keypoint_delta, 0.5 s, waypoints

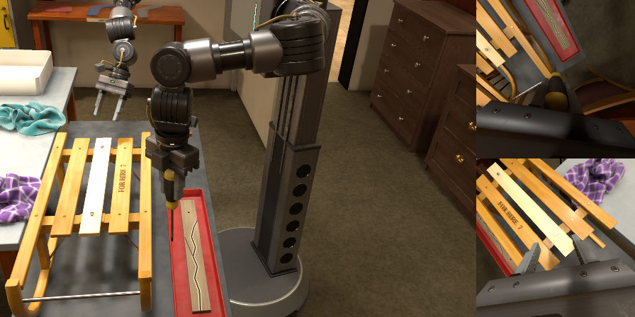R -366 718 1330, -22 82 -53, -93 0 38, 62. L -93 608 805, 0 100 0, 81 0 -59, 29. Base. Camera 1744, 5 54 84, 100 -8 0

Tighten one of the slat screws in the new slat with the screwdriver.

R501499500 L501499500476501517522501483 B499500349
